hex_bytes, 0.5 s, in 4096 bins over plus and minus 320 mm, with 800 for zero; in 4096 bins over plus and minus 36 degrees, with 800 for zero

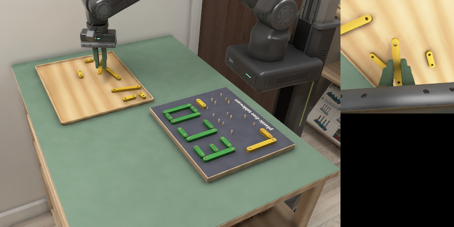R -218 592 1085, 0 100 0, -100 0 -2, 13. Base. Camera 654, 2 59 81, 100 -3 0

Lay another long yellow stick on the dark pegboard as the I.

9DA52E7D780D7F9B94FFF800800800
